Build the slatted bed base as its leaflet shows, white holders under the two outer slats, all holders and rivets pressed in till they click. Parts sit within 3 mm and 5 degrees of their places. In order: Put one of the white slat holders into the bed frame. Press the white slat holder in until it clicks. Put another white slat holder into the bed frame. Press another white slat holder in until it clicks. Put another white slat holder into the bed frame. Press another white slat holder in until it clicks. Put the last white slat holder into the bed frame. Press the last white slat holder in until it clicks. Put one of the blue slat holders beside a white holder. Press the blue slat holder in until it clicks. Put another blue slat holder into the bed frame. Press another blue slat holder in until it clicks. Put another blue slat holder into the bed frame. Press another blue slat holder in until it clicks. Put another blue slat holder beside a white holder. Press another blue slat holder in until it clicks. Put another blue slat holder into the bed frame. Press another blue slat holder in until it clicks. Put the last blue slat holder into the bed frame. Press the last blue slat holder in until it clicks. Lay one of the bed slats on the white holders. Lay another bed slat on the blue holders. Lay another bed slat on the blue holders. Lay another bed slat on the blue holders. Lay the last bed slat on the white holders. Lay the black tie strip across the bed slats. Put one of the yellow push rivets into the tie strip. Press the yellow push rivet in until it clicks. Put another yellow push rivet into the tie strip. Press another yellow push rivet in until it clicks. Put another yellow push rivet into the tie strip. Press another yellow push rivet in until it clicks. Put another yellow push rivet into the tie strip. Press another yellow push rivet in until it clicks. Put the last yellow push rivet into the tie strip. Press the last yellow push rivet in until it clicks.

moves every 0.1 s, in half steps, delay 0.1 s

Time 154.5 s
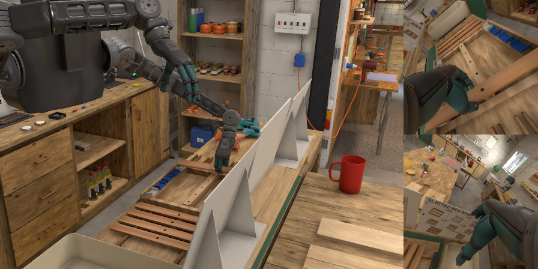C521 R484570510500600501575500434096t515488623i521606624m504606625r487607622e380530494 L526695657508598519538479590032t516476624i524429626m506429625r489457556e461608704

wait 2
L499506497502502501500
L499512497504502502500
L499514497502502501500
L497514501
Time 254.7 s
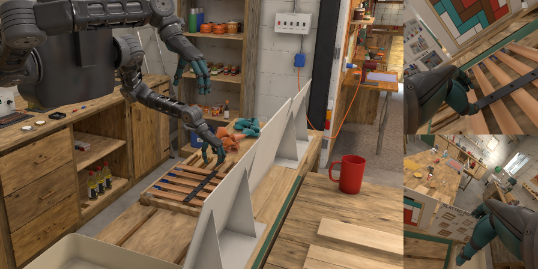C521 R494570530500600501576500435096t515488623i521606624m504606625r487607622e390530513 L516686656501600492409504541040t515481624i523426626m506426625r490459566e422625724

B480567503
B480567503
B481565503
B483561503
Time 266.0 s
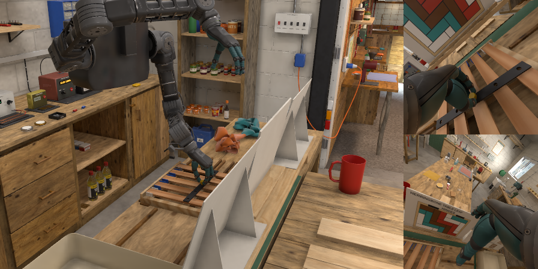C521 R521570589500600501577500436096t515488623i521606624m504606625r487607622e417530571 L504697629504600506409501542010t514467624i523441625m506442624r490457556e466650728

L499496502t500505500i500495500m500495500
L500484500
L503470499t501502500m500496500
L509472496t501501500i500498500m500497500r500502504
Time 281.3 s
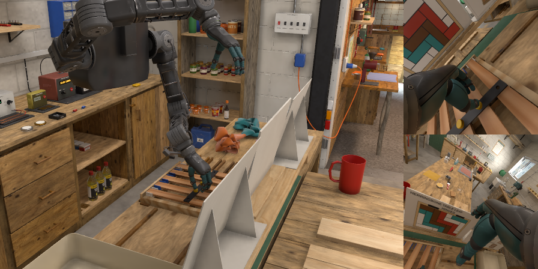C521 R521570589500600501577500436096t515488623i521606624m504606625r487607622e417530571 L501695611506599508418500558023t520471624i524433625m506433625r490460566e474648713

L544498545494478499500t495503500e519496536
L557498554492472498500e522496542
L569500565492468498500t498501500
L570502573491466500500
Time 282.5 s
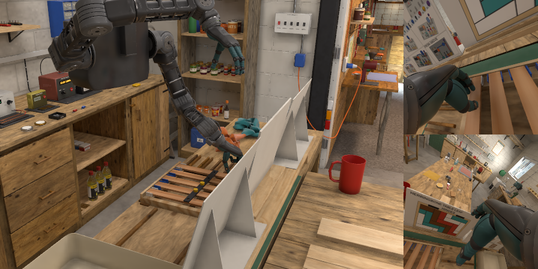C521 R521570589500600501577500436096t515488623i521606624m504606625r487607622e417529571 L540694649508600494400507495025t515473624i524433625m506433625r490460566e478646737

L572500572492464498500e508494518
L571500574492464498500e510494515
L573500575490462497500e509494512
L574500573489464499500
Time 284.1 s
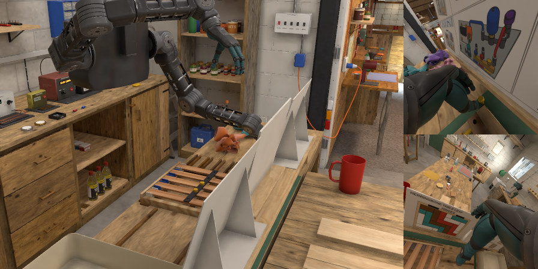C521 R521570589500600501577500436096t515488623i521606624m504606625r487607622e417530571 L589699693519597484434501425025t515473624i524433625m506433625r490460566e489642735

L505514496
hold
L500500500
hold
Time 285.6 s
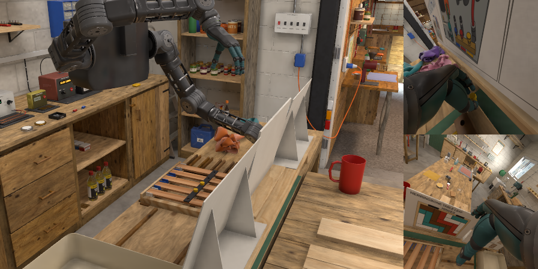C521 R521570589500600501577500436096t515488623i521606624m504606625r487607622e417530571 L592708692520597485435501424025t515473624i524433625m506433625r490460566e491641730

hold
Lt500495500i500505500m500505500
Lt500495500i500505500m500505500
Lt500496500i500505500m500505500
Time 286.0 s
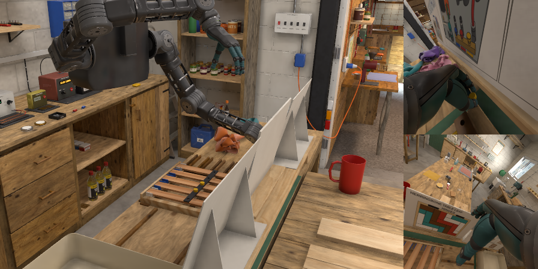C521 R521570589500600501577500436096t515488623i521606624m504606625r487607622e417530571 L592708692520597484435501424015t515468625i524438625m506438625r490460566e491641730

Lt499500500i500503500m500505500
Lt500496498i499502499m500501499
Lt501488496i499504498m500503498r500500498
Lt501484495i499505498m499504498r500500497
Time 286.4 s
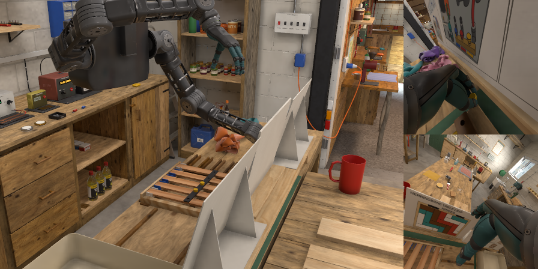C521 R521570589500600501577500436096t515488623i521606624m504606625r487607622e417530571 L592708692520597484435501424012t515468624i524441625m507441625r490460566e491641730

Lt501487496i499506498
Lm500505498r500500497
Li498507498r500500497
hold
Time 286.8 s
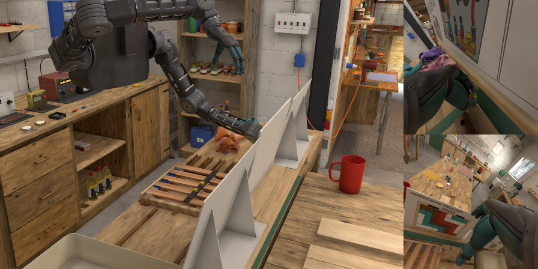C521 R521570589500600501577500436096t515488623i521606624m504606625r487607622e417530571 L592708692520597484435501424010t515465624i524440625m506441625r490460562e491641730

Lr500500497
hold
L500498500m499506497r500499497
L497488501501502498500
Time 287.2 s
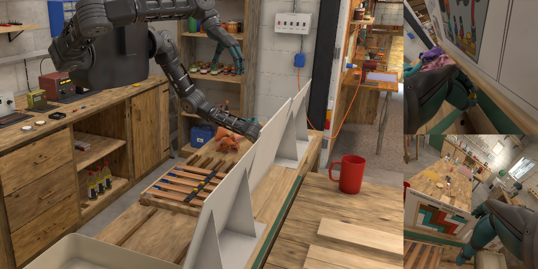C521 R521570589500600501577500436096t515488623i521606624m504606625r487607622e417530571 L592708692520597484435501424010t515466624i524440626m507441625r490460559e491641730

L492480502499504497500
L487478499498508499500m500505498r500499499
L483480493500512500500
L482480488500516500500e490500531
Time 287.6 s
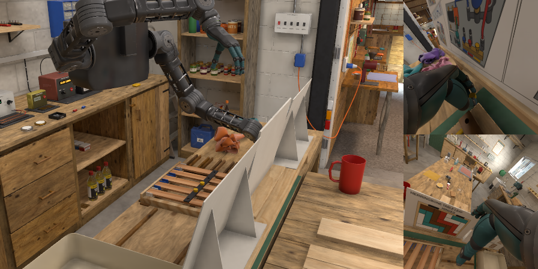C521 R521570589500600501577500436096t515488623i521606624m504606625r487607622e417530571 L590704691520597483432501427010t515466624i524440625m506441625r490458557e489642733

L480480487500520500500r500499499
L479480488500522500500
L478478486500520500500
L478478486500520500500
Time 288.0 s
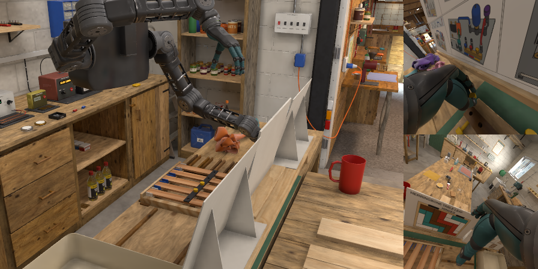C521 R521570589500600501577500436096t515488623i521606624m504606625r487607622e417530571 L586700689518597481422502437010t515466624i524440625m506441625r490457556e487642739

L476480485500522500500
L470484484500524500500
L461488479500526500500
L450492470499530502500
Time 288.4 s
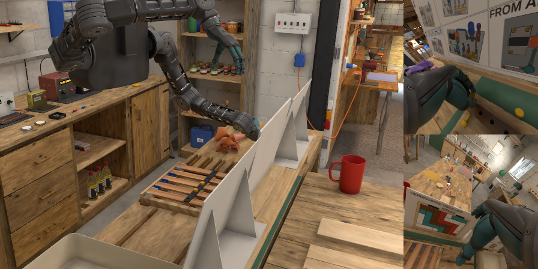C521 R521570589500600501577500436096t515488623i521606624m504606625r487607622e417530571 L580696685515597479413502450010t515466624i524440625m506441625r490457556e484641745

L443492466499536502500
L440492464498538499500e488488543
L440492464500538500500e492484544
L440492464500538500500t502487496i499508497m500506497
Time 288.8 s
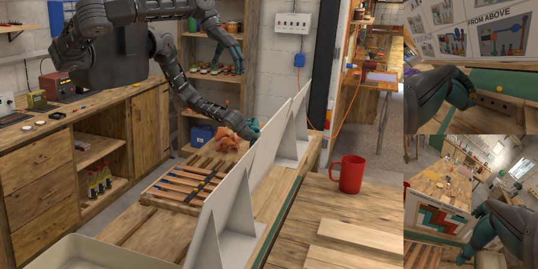C521 R521570589500600501577500436096t515488623i521606624m504606625r487607622e417530571 L568694678509597476404502474010t515466624i524440625m506441625r490457556e481640753

L438492463499538502500t502486496i499509497
L438494463499538502500
L440492464500538500500t502485495m499506497
L439492462500538500500t502484495m499507497
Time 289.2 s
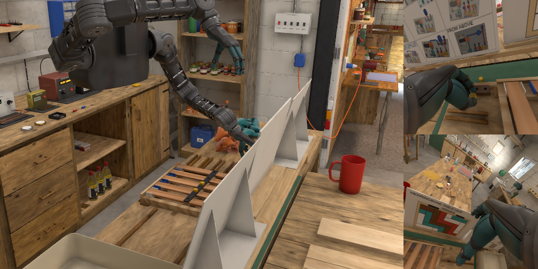C521 R521570589500600501577500436096t515488623i521606624m504606625r487607622e417530571 L555693670502597475400502501010t515466624i524441625m506441625r490457556e480637760

L438492463499538502500
L440492464499538502500e518478521
L440492464498538499500i498509497e522478519
L441492463498538499500e520482513
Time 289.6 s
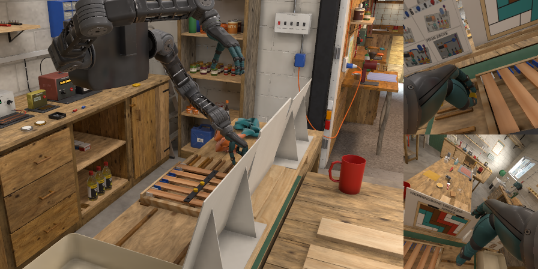C521 R521570589500600501577500436096t515488623i521606624m504606625r487607622e417529571 L542691663495597475404502528009t515465624i525440625m506442624r490457556e482634764

L439492462499538502500
L439490462499538502500
L441490463500538500500
L440492464500538500500
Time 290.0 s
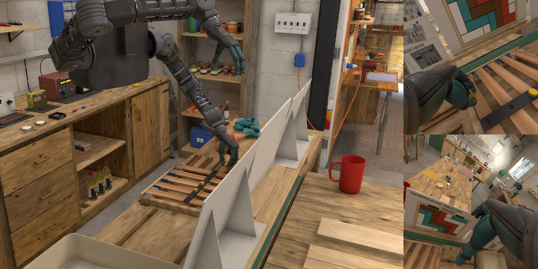C521 R521570589500600501577500436096t515488623i521606624m504606625r487607622e417530571 L529689655489597477415502553009t515465624i524440625m506442624r490457556e486631766

L444492465500536500500
L452494471499530502500
L459496475499526502500
L464502478500520500500
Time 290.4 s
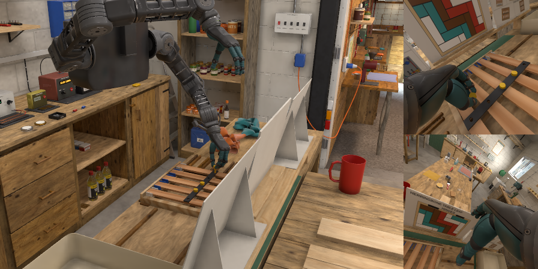C521 R521570589500600501577500436096t515488623i521606624m504606625r487607622e417529571 L517688649483597481430502571009t515465624i524440625m506442624r490457556e490629764

L469508481500514500500
L472512485
L481512489
L488510493
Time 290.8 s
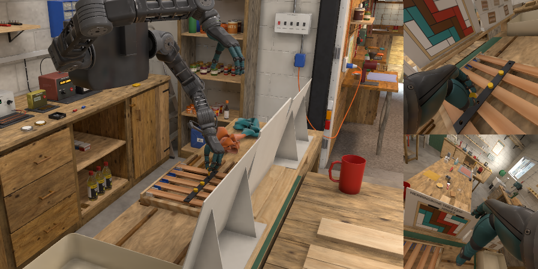C521 R521570589500600501577500436096t515488623i521606624m504606625r487607622e417529571 L511690645482597482436502577009t515465624i524440625m506442624r490457556e491630762

L496504498
hold
hold
Lt501484495i497510497m500505498
hold
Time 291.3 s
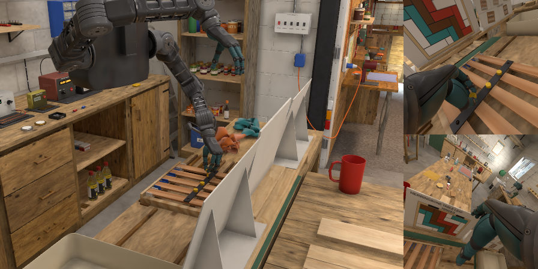C521 R521570589500600501577500436096t515488623i521606624m504606625r487607622e417529571 L510691644482597482436502577009t515465624i524440625m506442624r490457556e490631761

hold
L504502502
L507506504499500502500
L505508503
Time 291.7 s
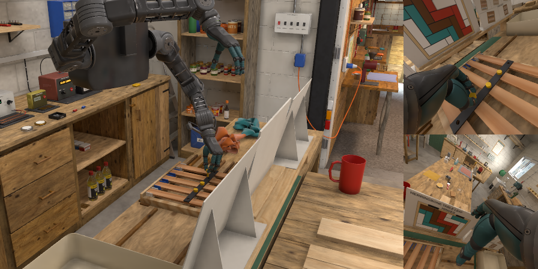C521 R521570589500600501577500436096t515488623i521606624m504606625r487607622e417530571 L511691645482597482436502577010t515465624i523440626m505442625r490457556e490631761

L502506501
L500506500
L500508500
L500510500
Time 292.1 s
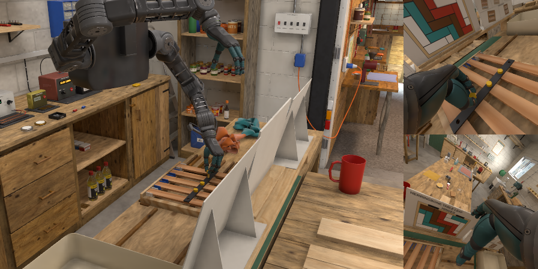C521 R521570589500600501577500436096t515488623i521606624m504606625r487607622e417530571 L511692645481597482436502577010t515465624i523440626m505442625r490457556e490631762

L498510499
L500510500
L499508502
hold
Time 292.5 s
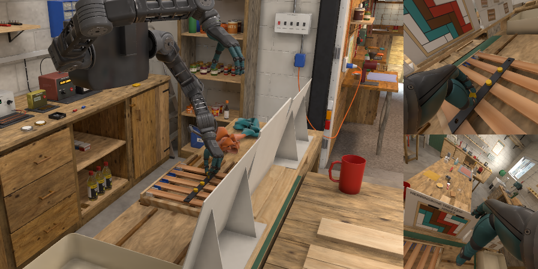C521 R521570589500600501577500436096t515488623i521606624m504606625r487607622e417529571 L511694645481597482436502577009t515465624i523440626m505442625r490457556e489632761

hold
hold
L500506500
L499510502
L497512501
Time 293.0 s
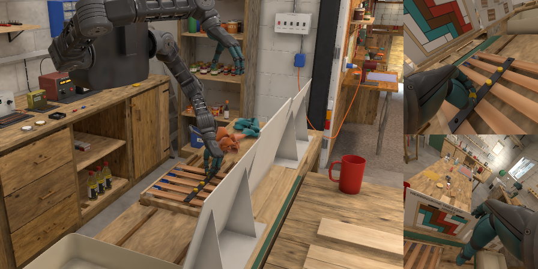C521 R521570589500600501577500436096t515488623i521606624m504606625r487607622e417529571 L511695645481597482436502577009t515465624i523440626m505442625r490457556e489632761

L497516501
L499514502
L499514502
L498514504
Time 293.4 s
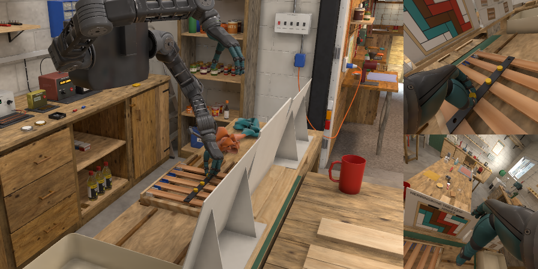C521 R521570589500600501577500436096t515488623i521606624m504606625r487607622e417529571 L511696645481596482436502577009t515465624i523440626m505442624r490457556e489632761

L498514504t500488496i499508497m500504499
L498510504t500496499i500503499m500501500
L498504504t500501500i500499500m500499500
L498500504t500503500i499497500m500497500
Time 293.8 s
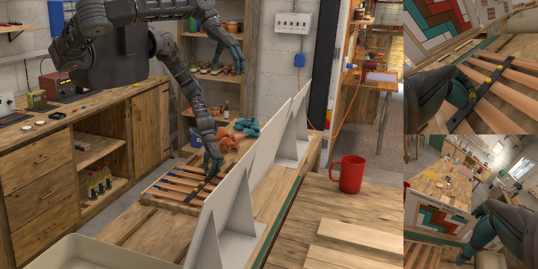C521 R521570589500600501577500436096t515488623i521606624m504606625r487607622e417529571 L511697645481596481436502577010t515466624i524440626m505442624r490457556e488633761

L499498502t500505500i499495500m500495500
L498492499505500496500t500508500i500493500m500491501r500502504
L499482497509500491500t500505500m501491501r500503506
L497476496511502488500i500498500m501497501r500503507
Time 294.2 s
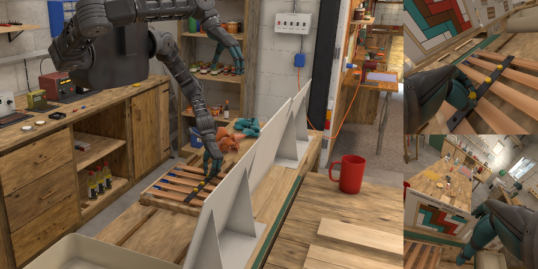C521 R521570589500600501577500436096t515488623i521606624m504606625r487607622e417530571 L511696645482597483436502577021t515471625i523434626m505436625r490458557e488633760

L498476495511500488500r500501506
L504484489509500491500i500502500m500502500
L510490482505500496500r500499503
L517496482
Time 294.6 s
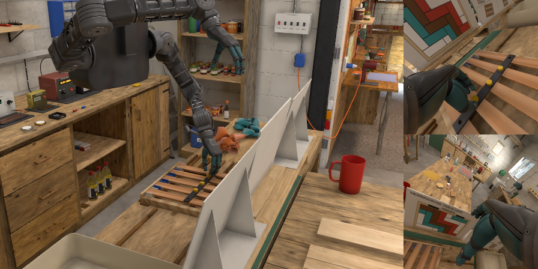C521 R521570589500600501577500436096t515488623i521606624m504606625r487607622e417529571 L511692644489599490436501577026t515473624i523432626m506433626r490460565e488634758

L514500483
L509510489
L503516495
L500522500
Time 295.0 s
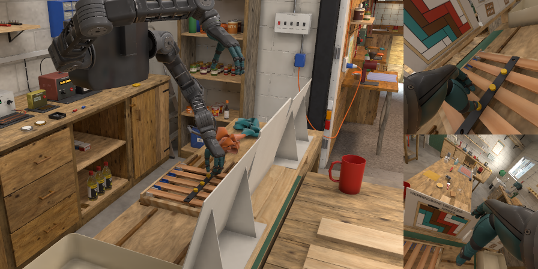C521 R521570589500600501577500436096t515488623i521606624m504606625r487607622e417529571 L514692641490599491437501577025t515473624i523433626m506433626r490460566e490635754

L500522500
L499526502
L496532503
L496526503t501498500
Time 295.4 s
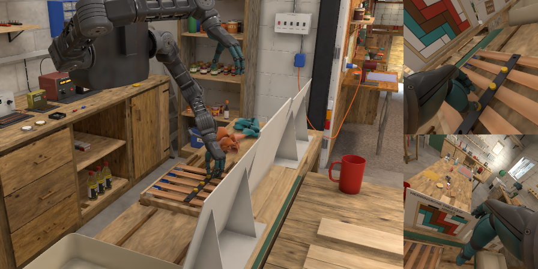C521 R521570589500600501577500436096t515488623i521606624m504606625r487607622e417529571 L514695640490599491437501577026t515474624i523433626m506433626r490460566e489636753

hold
hold
L495516504t501496500
L495506504
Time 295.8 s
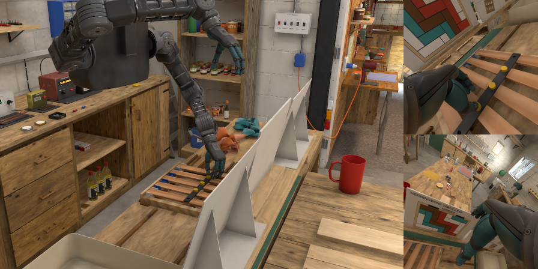C521 R521570589500600501577500436096t515488623i521606624m504606625r487607622e417529571 L514695640490599492437500577027t515475624i523434626m506433626r490460566e489636753

L496498503t501496500
L499492502
L508492502498494499500
L517494507498486499500t500502500e495500504
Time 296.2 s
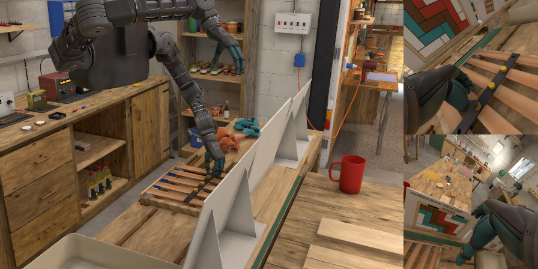C521 R521570589500600501577500436096t515488623i521606624m504606625r487607622e417530571 L514694641490599491436500577023t516471624i523434626m506433626r490460566e489636753

L524498511496478498500e488504505
L533500514496472498500
L540502515496466498500
L541500516496464498500
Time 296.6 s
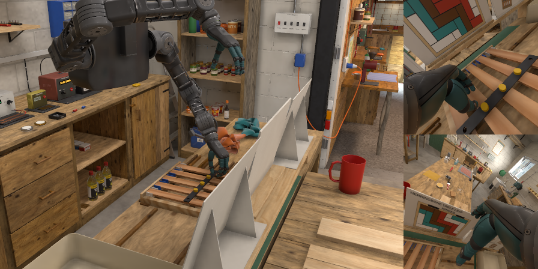C521 R521570589500600501577500436096t515488623i521606624m504606625r487607622e417530571 L520694643493599488424502565025t515473624i524434626m506433626r490460566e487637754

L541500516497462496500
L542500519497462496500
L541500516495462497500
L543500517495462497500
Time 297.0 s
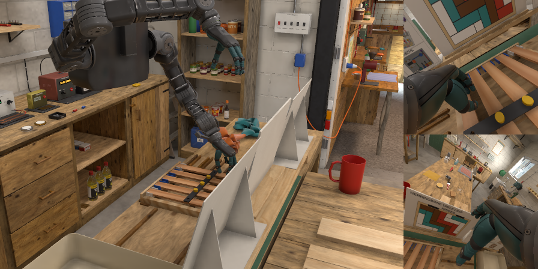C521 R521570589500600501577500436096t515488623i521606624m504606625r487607622e417530571 L529694646498599484410505543025t515473624i524434626m506433626r490460566e481640752

L543502517496462498500
L542500514496464498500
L541500516497464496500e487512474
L541500516497462496500e490512472
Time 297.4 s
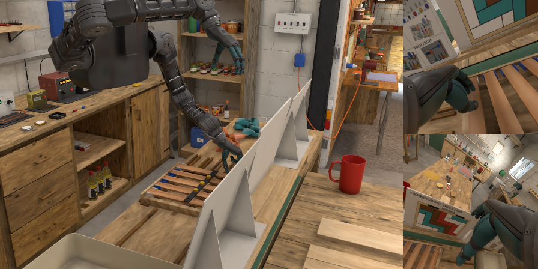C521 R521570589500600501577500436096t515488623i521606624m504606625r487607622e417530571 L538694649504598481402507517025t515473624i524434626m506433626r490460566e476644748

L544498515496462498500
L542500514496462498500
L541500516496462498500
L541500516497462496500
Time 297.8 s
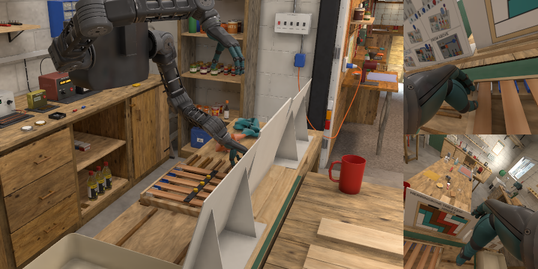C521 R521570589500600501577500436096t515488623i521606624m504606625r487607622e417530571 L547694653511597480401509489025t515473624i524434626m506433626r490460566e473646742

L544500515497464496500
L542500514496464498500
L542500514496462498500
L542500514496462498500
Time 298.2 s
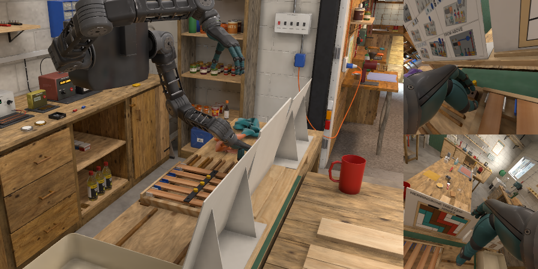C521 R521570589500600501577500436096t515488623i521606624m504606625r487607622e417530571 L556694656517597481407509463025t515473624i524434626m506433626r490460566e473648734

L542500514496462498500e516498459
L541500516496464498500e529492468
L541500516497464496500e538488473
L538500514497466496500e533490470
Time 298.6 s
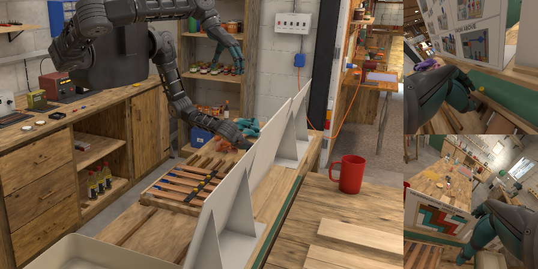C521 R521570589500600501577500436096t515488623i521606624m504606625r487607622e417529571 L565694659523596484421509440025t515473624i524434626m506433626r490460566e476648725

L533500511496472498500e524492470
L526502507498478499500e524490477
L525508505498482499500e528488483
L524516502498488499500e527488485
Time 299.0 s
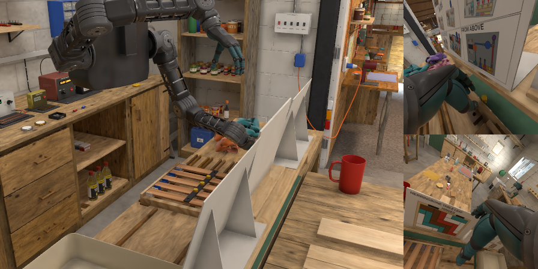C521 R521570589500600501577500436096t515488623i521606624m504606625r487607622e417529571 L572694661528595487434509425025t515473624i524434626m506433626r490460566e482646720

L523532496500494500500e521490482
L520542493
L516538491
L510526494
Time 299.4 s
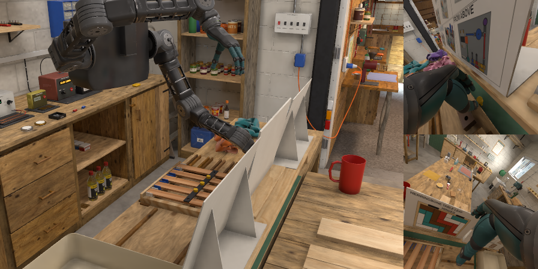C521 R521570589500600501577500436096t515488623i521606624m504606625r487607622e417530571 L577701661529595488437509423025t515473624i524434626m506433626r490460566e487643716

L505512498
L502506501
hold
hold
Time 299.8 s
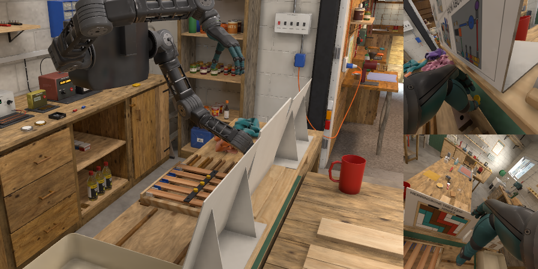C521 R521570589500600501577500436096t515488623i521606624m504606625r487607622e417530571 L578703660529595488437509423025t515473624i524434626m506433626r490460566e487643713

hold
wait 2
L505510496
L508520493e516490491
L508522493e520488493
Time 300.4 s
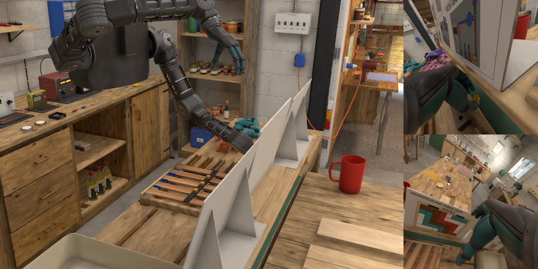C521 R521570589500600501577500436096t515488623i521606624m504606625r487607622e417530571 L578705660529595488437509423025t515473624i524434626m506433626r490460566e488642713

L508518498e518490496
hold
hold
hold
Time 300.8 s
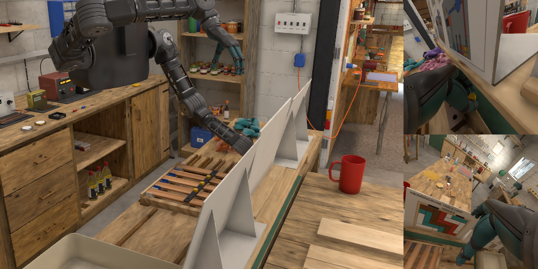C521 R521570589500600501577500436096t515488623i521606624m504606625r487607622e417529571 L580707659529595488437509423025t515473624i524434626m506433626r490460566e491640712

Lt500495500i500507500m500506500
hold
Li500507499m500506500
Lt500496500i500507499m500506499
Lt500496500i500506500m500506500
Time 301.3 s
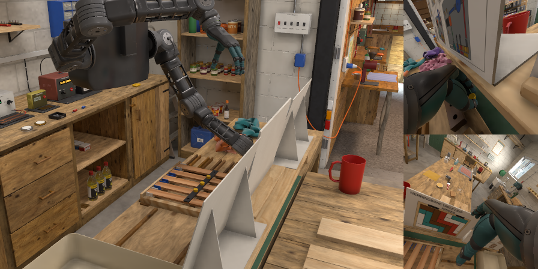C521 R521570589500600501577500436096t515488623i521606624m504606625r487607622e417529571 L580708659529595488437509423015t515469624i524440626m506439626r490460566e491641712

Lt500499500i500501500m500501500
Lt500492497i499502498m500502498r500500499
Lt501485495i499505497m500505497r500500497
Lt502482494i498507497m499508496
